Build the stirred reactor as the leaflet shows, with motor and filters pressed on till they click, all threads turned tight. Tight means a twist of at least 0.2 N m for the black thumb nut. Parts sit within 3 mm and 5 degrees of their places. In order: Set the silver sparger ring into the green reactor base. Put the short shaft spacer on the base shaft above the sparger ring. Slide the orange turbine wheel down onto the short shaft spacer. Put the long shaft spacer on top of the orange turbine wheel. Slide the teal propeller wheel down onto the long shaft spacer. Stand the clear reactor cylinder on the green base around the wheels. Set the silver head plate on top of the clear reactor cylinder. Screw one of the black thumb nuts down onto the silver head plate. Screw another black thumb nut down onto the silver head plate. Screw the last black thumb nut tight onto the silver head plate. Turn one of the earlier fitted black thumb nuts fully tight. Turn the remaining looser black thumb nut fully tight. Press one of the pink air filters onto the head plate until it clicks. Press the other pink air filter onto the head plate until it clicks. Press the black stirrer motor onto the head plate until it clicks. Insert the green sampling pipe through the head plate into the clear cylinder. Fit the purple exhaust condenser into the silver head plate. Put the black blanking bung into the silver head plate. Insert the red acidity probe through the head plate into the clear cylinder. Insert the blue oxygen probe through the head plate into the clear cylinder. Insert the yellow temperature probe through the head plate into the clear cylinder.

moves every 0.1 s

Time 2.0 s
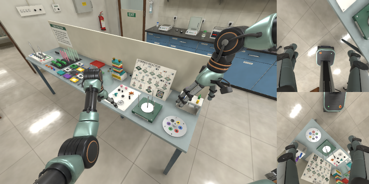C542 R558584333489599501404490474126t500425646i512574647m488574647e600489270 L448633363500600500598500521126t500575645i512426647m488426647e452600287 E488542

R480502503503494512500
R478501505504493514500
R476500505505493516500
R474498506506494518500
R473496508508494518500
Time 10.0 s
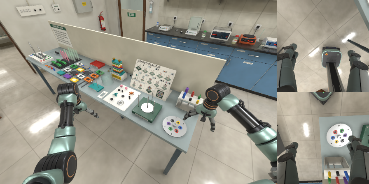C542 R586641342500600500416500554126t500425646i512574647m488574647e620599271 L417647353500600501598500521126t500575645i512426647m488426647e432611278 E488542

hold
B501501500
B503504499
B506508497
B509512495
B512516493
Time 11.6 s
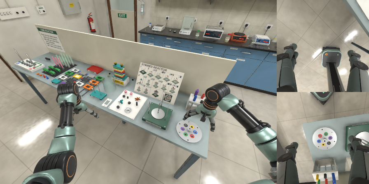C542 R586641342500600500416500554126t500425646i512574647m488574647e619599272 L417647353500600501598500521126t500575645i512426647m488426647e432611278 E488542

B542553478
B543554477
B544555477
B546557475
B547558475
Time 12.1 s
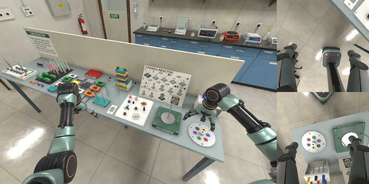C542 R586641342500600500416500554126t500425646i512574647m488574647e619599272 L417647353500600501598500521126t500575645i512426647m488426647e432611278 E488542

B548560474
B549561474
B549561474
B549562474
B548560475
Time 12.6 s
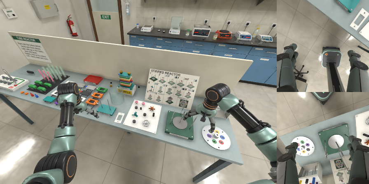C542 R586641342500600500416500554126t500425646i512574647m488574647e620599271 L418647353500600500598500521126t500575645i512426647m488426647e433611278 E488542

B549562474
B549561474
B547559475
B547558475
B545556476
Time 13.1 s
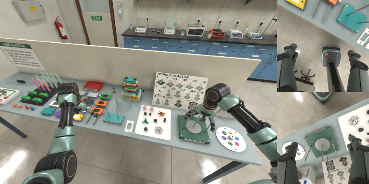C542 R586641342500600500416500554126t500425646i512574647m488574647e620599271 L418647353500600500598500521126t500575645i512426647m488426647e433611278 E488542

B544555476
B542553477
B541551478
B538548480
B537547480
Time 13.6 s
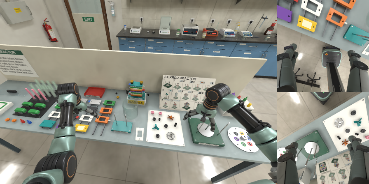C542 R586641342500600500416500554126t500425646i512574647m488574647e620598271 L417647353500600500598500521126t500575645i512426647m488426647e433611278 E488542

B534544481
B533541483
B530538484
B526533486
B523530487
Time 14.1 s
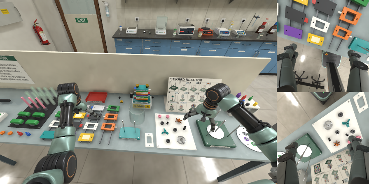C542 R586641341500600500416500554126t500425646i512574647m488574647e621598271 L418647353500600500598500521126t500575645i512426647m488426647e433611277 E488542

B521526489
B518523490
B515519492
R501499499 B511515494
B508511496
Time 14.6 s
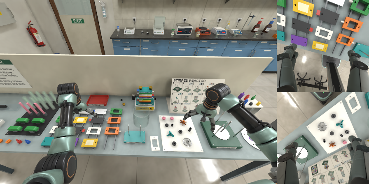C542 R586641341500600500416500554126t500425646i512574647m488574647e620598271 L418647353500600500598500521126t500575645i512426647m488426647e433611277 E488542

B505507497
hold
hold
Rt500501500i500499500m500499500
R501496498500497500500t500509500i500491500m500491500
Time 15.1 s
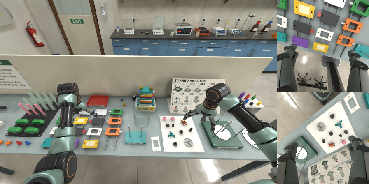C542 R586641342500600500416500554126t500425646i512573647m488574647e620598271 L417647353500600500598500521126t500575645i512426647m488426647e432611278 E488542

R501495497500493500500t500512500i500488500m500488500
R503502495501484501500t500511500i500489500m500489500
R505513492501475502500t500508499i500490499m500490499
R508523489501466502500t500507500i500489500m500489500
R510527488501462503500t500506500i500489500m500489500
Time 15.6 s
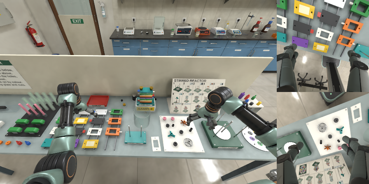C542 R588645339498600500403498523098t500440646i512556647m488556647e625593268 L417647353500600500598500521126t500575645i512426647m488426647e432611278 E488542

R510527489500463503500t500506500i500488500m500488500
R508523491500470502500t500507500i500489500m500489500
R503519494500480501500t500508500i500489500m500489500
R501514496500489501500t500508500i500488500m500488500
R500506498t500509500i500488500m500488500
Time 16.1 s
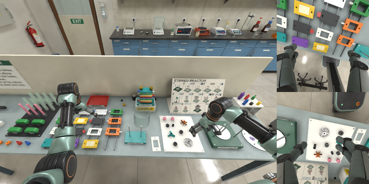C542 R591657336494600498403494477072t500451646i512540647m488540647e625593263 L417647353500600500598500521126t500575645i512426647m488426647e432611278 E488542

R500501498t500509500i500488500m500488500
Rt500509500i500488500m500488500
Rt500510500i500488500m500488500
Rt500512500i500494500m500494500
Rt500512500i500494500m500494500
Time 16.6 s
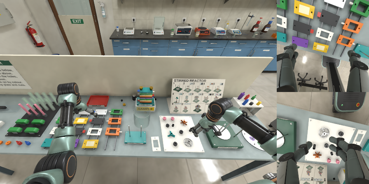C542 R591658336494600498403494476041t500465646i512523647m488523647e625594263 L417647353500600501598500521126t500575645i512426647m488426647e432611278 E488542

Rt500513500
R500498500t500505499i500495499m500495499
Rt500517494i500485495m500485495
Rt500504499i500497499m500497499
Rt500514496i500491497m500491497
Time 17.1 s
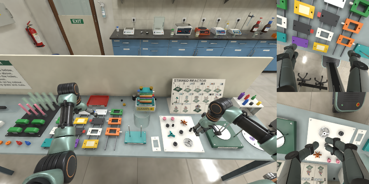C542 R592658336494600498403494476012t500483643i512512644m488512644e625594263 L417647353500600500598500521126t500575645i512426647m488426647e432611278 E488542

Rt500496502i500507502m500507502
R499498498t500496502
R499496498500498499500
R498503500501495499500
R496518501501491500500
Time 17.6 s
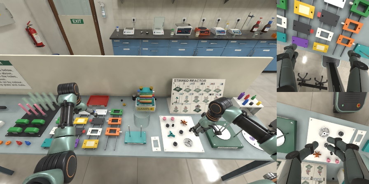C542 R591658336495600499404495473022t500480645i512519646m488519646e624595263 L417647353500600500598500521126t500575645i512426647m488426647e432611278 E488542

R494534501500487500500
R492543502500484500500
R492545503500483499500
R493542503500485499500
R495533501501489499500
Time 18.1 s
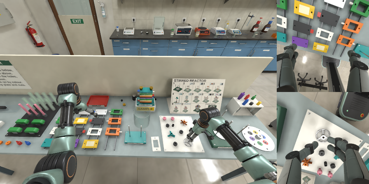C542 R588679338495600497414494449022t500479645i512519646m488519646e608615262 L417647353500600500598500521126t500575645i512426647m488426647e432611278 E488542

R497521500501494500500
R499511499
R500504499
hold
hold
hold
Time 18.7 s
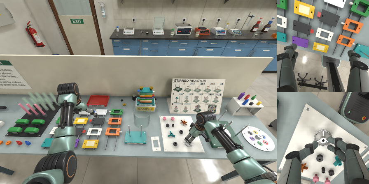C542 R588686338495600497417494445022t500479645i512519646m488519646e604618262 L417647353500600500598500521126t500575645i512426647m488426647e432611278 E488542

R499505499
R499511499
R499514499
R499513499
R499508499
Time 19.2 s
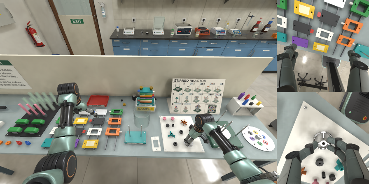C542 R588691338495600497417494445022t500479645i512519646m488519646e601620262 L417647353500600500598500521126t500575645i512426647m488426647e432611278 E488542

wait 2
Rt500503500i500497500m500497500
Rt500504500i500496500m500496500
Rt500504500
Rt500504500i500496500m500496500
Rt500499500i500501500m500501500
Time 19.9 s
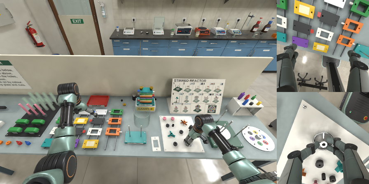C542 R587692338495600497417494445013t500484645i512515646m488515646e600620262 L417647353500600500598500521126t500575645i512426647m488426647e432611278 E488542

Rt500503499i500498499m500498499
Rt500503500i500498500m500498500
Rt500502500i500498500m500498500
Rt500504498i500497499m500497499
Rt500507497i500495498m500495498
hold
Ri500495499
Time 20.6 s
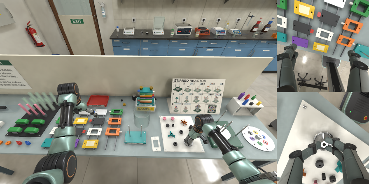C542 R588692338495600497417494445008t500488644i512513646m488513645e600620262 L417647353500600500598500521126t500575645i512426647m488426647e432611278 E488542

Rm500496499
hold
Ri500495498m500495499
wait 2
R500492500
R501485500
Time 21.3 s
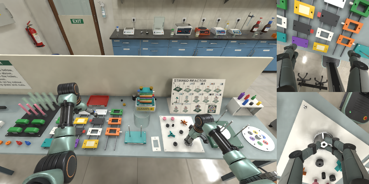C542 R588690339495600497417494445007t500487644i512512646m488512646e601620262 L417647353500600500598500521126t500575645i512426647m488426647e432611278 E488542

R509476504500502499500
R518469509500505499500
R529464515500509500500
R536462518500511501500
R540462520500511500500
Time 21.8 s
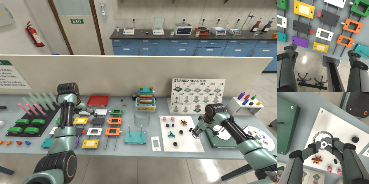C542 R600674345495600498410494456007t500487644i512512646m488512646e611610267 L417647353500600500598500521126t500575645i512426647m488426647e432611278 E488542

R540462520500511500500
R541461519500512500500
R541462518501512500500
R543463516501512499500
R544466512500513499500
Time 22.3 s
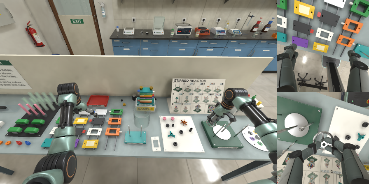C542 R622655355495600499403495476007t500487644i512512646m488512646e619596275 L417647353500600500598500521126t500575645i512426647m488426647e432611277 E488542

R547469505500513500500
R550472500500514500500
R549481493500513499500
R546488490500513499500
R531498490501509500500
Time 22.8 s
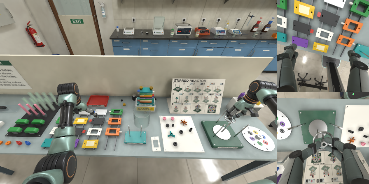C542 R647646354495600500400495500007t500487644i512512646m488512646e624585279 L417647353500600501598500521126t500575645i512426647m488426647e432611277 E488542

R518503493501505500500
R506504496500502499500
hold
hold
hold
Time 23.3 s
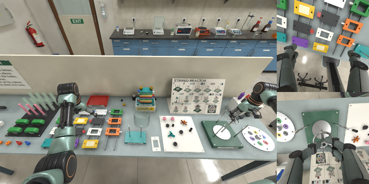C542 R650647354495600500400495502007t500487644i512512646m488512646e624585279 L417647353500600500598500521126t500575645i512426647m488426647e432611277 E488542

hold
hold
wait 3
R499499498501500500500
R499502498502500500500
R500504497502500500500
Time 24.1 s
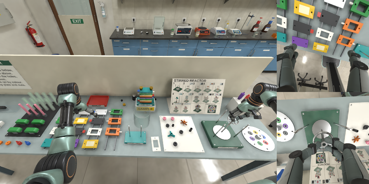C542 R650648354495600502400495502007t500487644i512512646m488512646e625585278 L417647353500600500598500521126t500575645i512426647m488426647e432611277 E488542

R500504497
R500504498501500500500
R499504499
R498503498
hold
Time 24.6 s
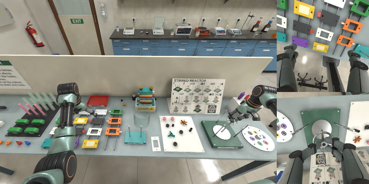C542 R650651353495600503400495502007t500487644i512512646m488512646e624585277 L417647353500600500598500521126t500575645i512426647m488426647e432611277 E488542

hold
hold
R499505498
R499512497501500500500
R499519497507500500500
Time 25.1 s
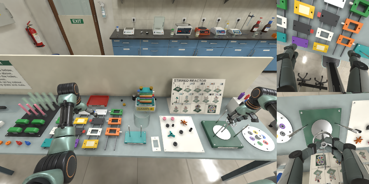C542 R650655353495600504400495502007t500487644i512512645m488511646e624587277 L417647353500600500598500521126t500575645i512426647m488426647e432611277 E488542

R499522496513501500500
R499526495517501500500
R499529495519501500500
R498530496518501500500
R499529496516501500500
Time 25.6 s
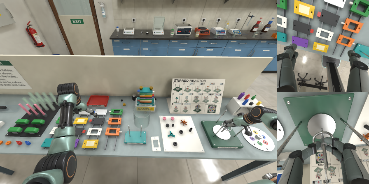C542 R650670353495594533400494502007t500487644i512511645m488512646e630583265 L417647353500600500598500521126t500575645i512426647m488426647e432611278 E488542

R499532497510500500500m500494497
R499534498
R498530499
R498522498t500504499i500497500m500496498
R498511498t500502500i500499500m500499500
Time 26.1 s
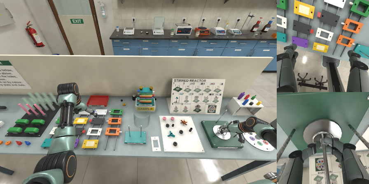C542 R650684353495592538400494502007t500487645i512511645m488512646e624595264 L417647353500600500598500521126t500575645i512426647m488426647e432611277 E488542

Rt500499500i500501500m500501500
Rt500498500i500503500m500502500
Rt500497499i500504500m500504500
Rt500497499i500504500m500504500
hold
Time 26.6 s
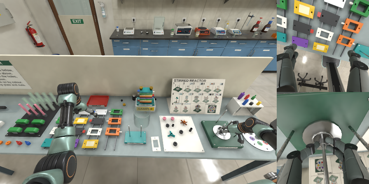C542 R650684353495592538400494502015t500483644i512515645m488516646e623596264 L417647353500600500598500521126t500575645i512426647m488426647e432611278 E488542

Rt500498500i500503500m500503500
Rt500498501i500503501m500503500
Rt500498501i500503501
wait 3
R500498499
hold
R500498499
R500498499
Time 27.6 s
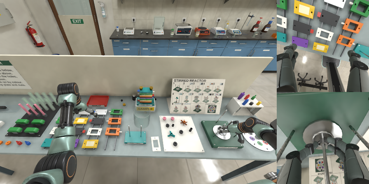C542 R650684353495592539400494502021t500480645i512518646m488519646e623596264 L417647353500600500598500521126t500575645i512426647m488426647e432611278 E488542

hold
hold
R499493496
R499487492i500501500
R497483482498502501500t500503500i500498500m500498500
R492486473495504503500t500501500i500499500m500499500
